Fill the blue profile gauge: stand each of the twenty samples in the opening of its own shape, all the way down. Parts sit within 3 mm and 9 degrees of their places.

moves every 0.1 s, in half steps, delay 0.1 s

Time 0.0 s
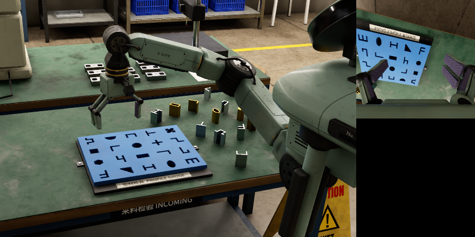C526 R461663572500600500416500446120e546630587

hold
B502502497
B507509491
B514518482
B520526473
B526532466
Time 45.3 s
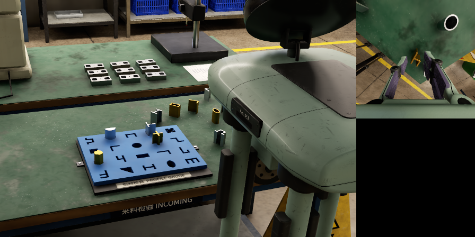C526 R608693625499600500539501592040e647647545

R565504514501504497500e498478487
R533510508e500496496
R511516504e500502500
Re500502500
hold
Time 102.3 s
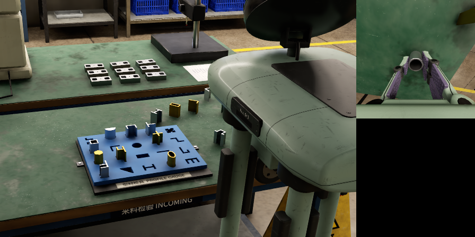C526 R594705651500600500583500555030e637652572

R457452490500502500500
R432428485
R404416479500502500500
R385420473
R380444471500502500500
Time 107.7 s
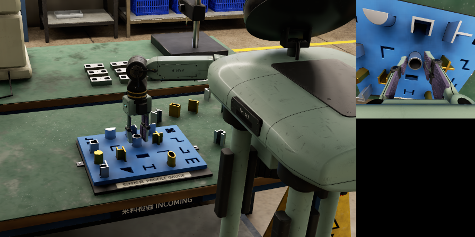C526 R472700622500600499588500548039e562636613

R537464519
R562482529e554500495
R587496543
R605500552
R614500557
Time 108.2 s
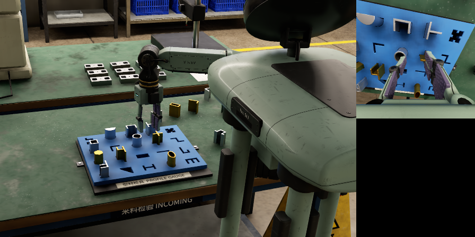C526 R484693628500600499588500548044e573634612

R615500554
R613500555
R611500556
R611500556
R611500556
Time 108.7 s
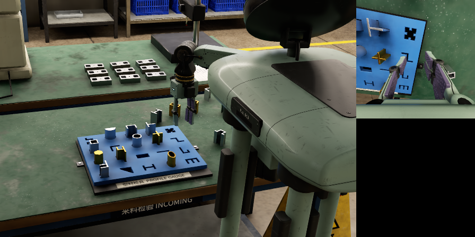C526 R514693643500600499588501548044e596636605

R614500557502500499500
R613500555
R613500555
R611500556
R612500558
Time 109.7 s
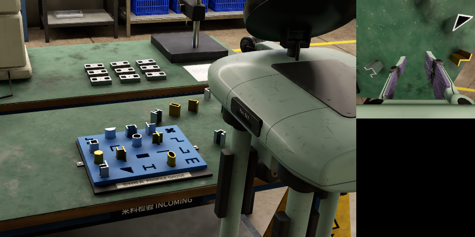C526 R574692672500600500587501549044e617641593

R605500552
R596500548
R573502537
R549506527
R523510515
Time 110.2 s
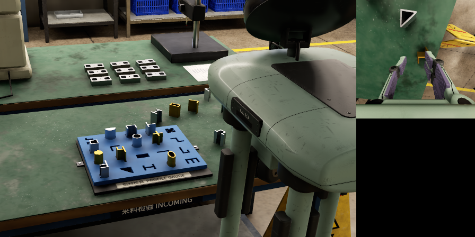C526 R600693685499600499587501549044e614643597

R508514507
R499510503
hold
hold
hold
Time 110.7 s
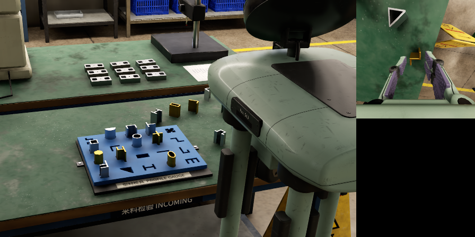C526 R603695687500600500587500549044e613645598

hold
R499508498
R497516499
R497526499
R500532500
R502534499
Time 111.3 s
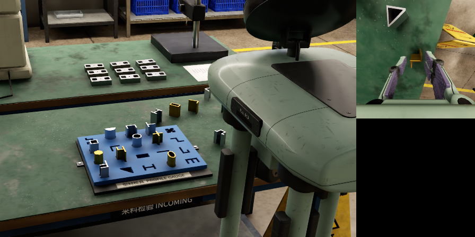C526 R602699687500600500587500549044e614646597

R500530500500498500492
R500520500
R500512500500500500500
hold
hold
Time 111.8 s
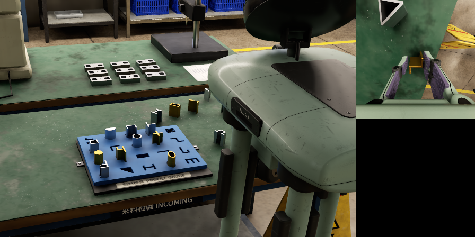C526 R603705687500600500587500550036e615649597

hold
R500500500500500500483
hold
hold
hold
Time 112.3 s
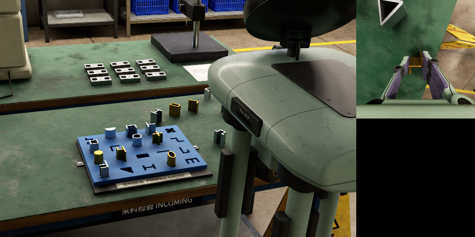C526 R603705687500600500587500550029e615649597

hold
hold
hold
hold
R497490499
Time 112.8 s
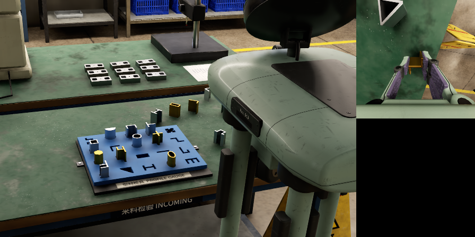C526 R603705687500600500587500550029e615649597

R491476496500496500500
R470446484500486500500
R446422469500478500500
R414412454500466500500
R395422443498458501500
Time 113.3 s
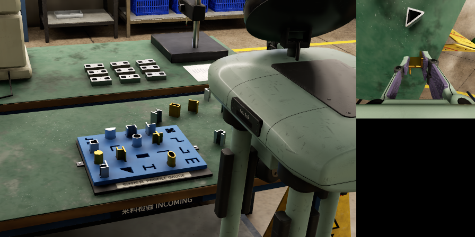C526 R594692682500600501580499559029e616644595

R388452438498454501500
R384476435498452501500e501492497
R383492436498450501500
R381498437498450501500
R379502434498450501500
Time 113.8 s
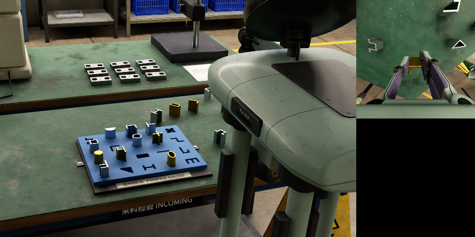C526 R565683666501600501548499587029e617638593

R383502436498452501500
R381500437498452501500
R381500437498452501500
R383502436498452501500
R383506436498452501500
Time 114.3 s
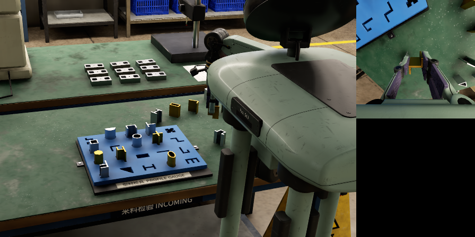C526 R534683649501600501506499600029e609637598

R389520440499454503500
R398536444499456503500
R418554454498466501500
R444560470498478501500
R470546484501488502500
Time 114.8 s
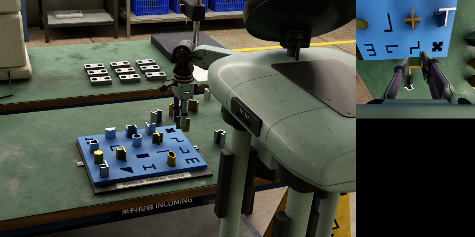C526 R508692635501600500470500595029e595639607

R488526495
R500510500
R502504499
hold
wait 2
R500500500
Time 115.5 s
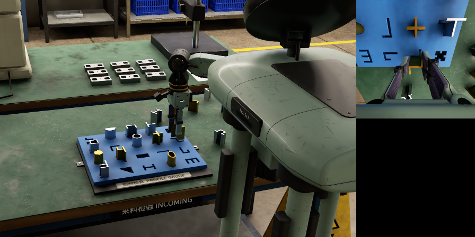C526 R506697633500600500467500594029e593643609

R498502501499500498500
R497504499
R499506498
R500508500
R500508500
R500510500
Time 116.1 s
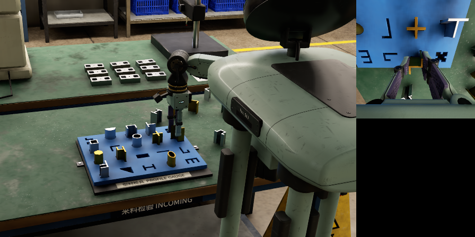C526 R506699633501600500467500594029e592643609

R500510500
R500510500
R500510500
R500510500
R500510500
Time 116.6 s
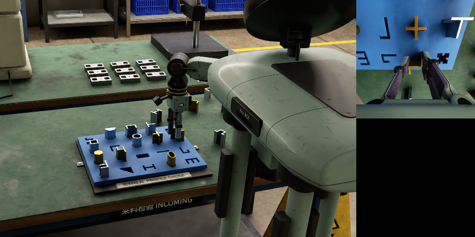C526 R506701633501600500467500594029e592644609

R500508500
hold
hold
R500502500500500500510
R500500500500500500509
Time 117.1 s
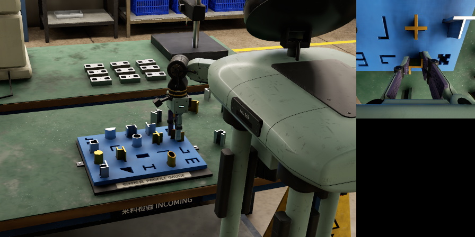C526 R506702633501600500467500594029e592645609

hold
hold
hold
hold
R500490500
R502476499
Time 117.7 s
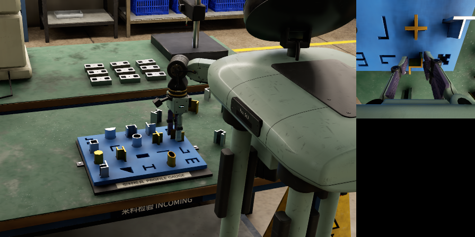C526 R506702633501600500467500594038e592645609

R505458502500498500500
R515452504500494500520
R541464506500486500500
R570484509500478500500
R599496515498470501500
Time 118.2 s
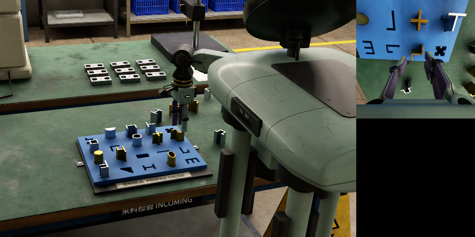C526 R512693634500600500460500592047e595641607

R615500518498464501500
R620500520500462500500
R612500517499464498500
R587502512499472498500
R555506508500482500500
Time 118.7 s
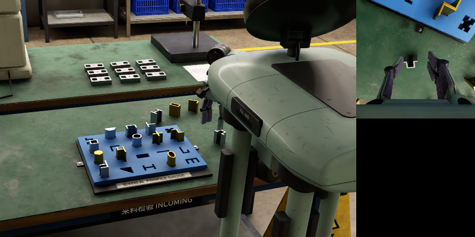C526 R540693639500600500434500575058e616646595

R527512504
R510514502499496498500
R501512502
hold
hold
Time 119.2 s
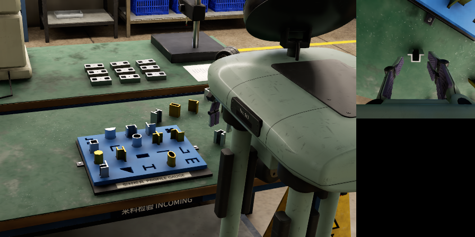C526 R546695639500600500429500571058e621648592

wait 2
R499506498
R499514498
R499524498500502500500
R500532500
R500534500
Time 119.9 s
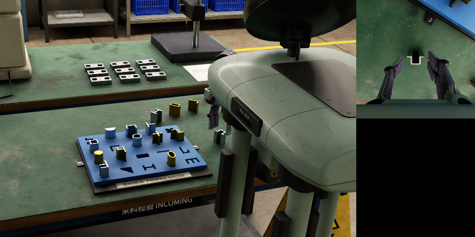C526 R545699639500600500430500571058e621649592

R500530500500500500492
R499520498
R500512500
Re501510502
R500502500
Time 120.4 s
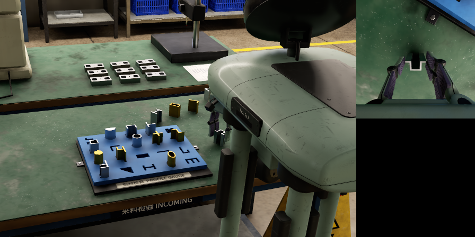C526 R545705639500600499430501571050e621652592

hold
R500500500500500500483
hold
R500500500
hold
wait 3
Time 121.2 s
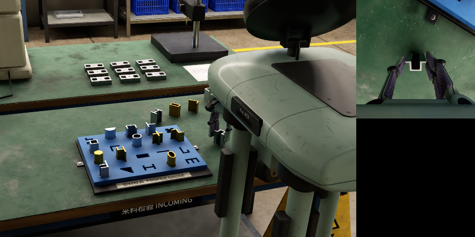C526 R545705639500600499430501571047e622654592

hold
hold
hold
hold
hold
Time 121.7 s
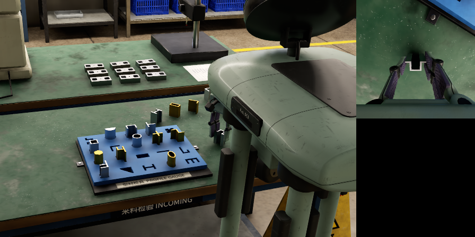C526 R545705639500600499430501571043e621654592

R496490500
R488474499
R464446496502504499500
R436422494502508499500
R402414489500510500500
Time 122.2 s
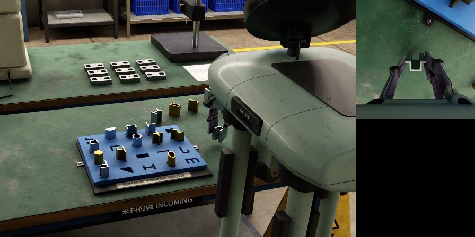C526 R542699639500600500431500572042e619650594

R379422487498512501500
R371452485500514500500
R367476485501514502500
R364494484501514502500
R365500485501516502500
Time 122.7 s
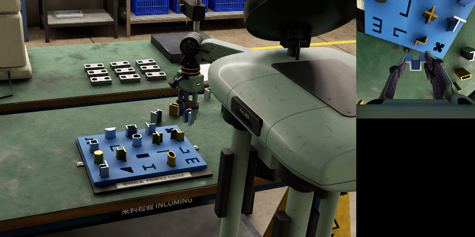C526 R512683635501600500439501579042e596638606

R365502485500516500500
R369502485501514502500
R365500485501514502500
R368500486503514501500
R365500485501514502500
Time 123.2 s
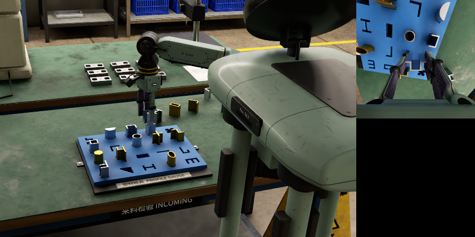C526 R477683631501600499450501587042e564635613

R368502486501514502500
R368504486501516502500
R372506486503514501500
R391522488503512501500
R419538494503508501500
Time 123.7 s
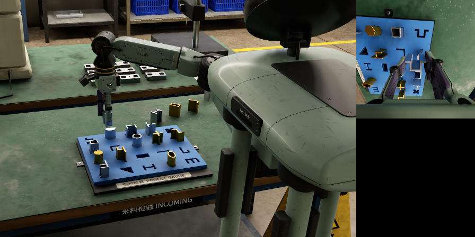C526 R442684627501600499462501593042e529636608

R453554499502506504500
R480562501
R496550502
R502528504500500500500
R501512502
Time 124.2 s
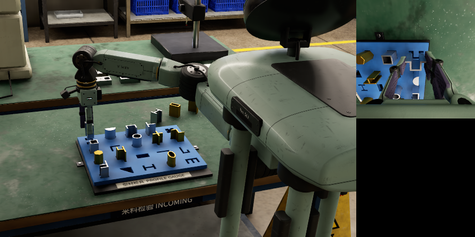C526 R430696626500600500467500594042e518643604

hold
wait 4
R500502500
R500506500499500498500
R500508500
R500508500
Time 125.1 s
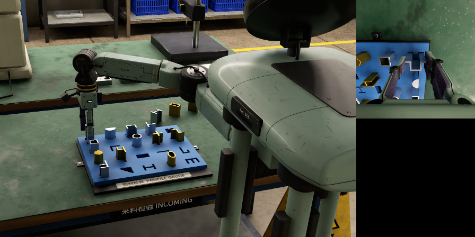C526 R430698626500600500467500594042e518644605

R500508500
R500508500
R500510500
R501512502
R501510502
